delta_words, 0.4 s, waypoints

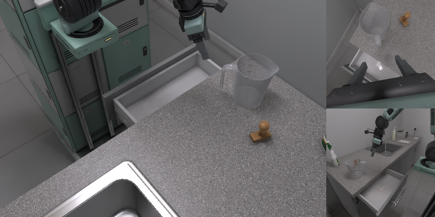R 122 658 771, 37 93 -3, -11 1 -99, 80. Camera 873, -1 78 63, 100 1 0

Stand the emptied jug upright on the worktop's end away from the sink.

done
